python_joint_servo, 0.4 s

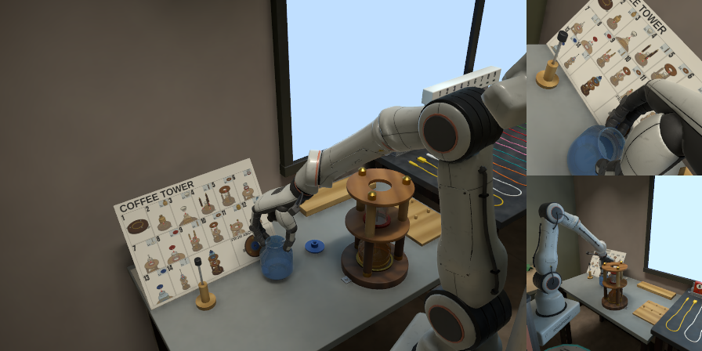R joints 15 6 124 37 25 -67, 588 -62 119, 0 0 -100, 99 17 -1, 49, tips 22 30 176, 33 100 178, 8 100 178, -14 57 87, -30 57 78. Torso joints 396. Base. Camera -84 663 935, 59 -62 -52, -75 -66 -7
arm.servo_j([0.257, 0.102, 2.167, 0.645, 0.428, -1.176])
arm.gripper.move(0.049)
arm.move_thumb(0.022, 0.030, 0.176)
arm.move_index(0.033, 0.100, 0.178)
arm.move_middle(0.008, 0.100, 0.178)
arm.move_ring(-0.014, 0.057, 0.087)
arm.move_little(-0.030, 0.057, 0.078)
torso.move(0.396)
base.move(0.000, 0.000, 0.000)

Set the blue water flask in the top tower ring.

arm.servo_j([0.256, 0.080, 2.152, 0.578, 0.459, -1.120])
arm.gripper.move(0.034)
arm.move_thumb(0.023, 0.045, 0.174)
arm.move_index(0.033, 0.093, 0.177)
arm.move_middle(0.009, 0.093, 0.176)
arm.move_ring(-0.015, 0.059, 0.081)
arm.move_little(-0.030, 0.058, 0.074)
